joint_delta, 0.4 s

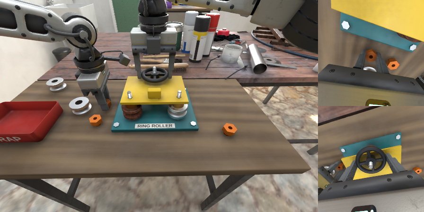R joints 110 6 -95 68 -70 95 -119, 482 13 898, 0 0 -100, 1 -100 0, 83. L joints 127 35 -129 103 -63 70 148, 439 173 818, 0 0 -100, -100 -9 0, 29. Torso joints 221. Base. Head 0 43. Camera 123 0 1099, 73 0 -68, 0 -100 0

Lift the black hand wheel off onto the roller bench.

R508497506491505511497490 L500500500501500500500512 B500500500
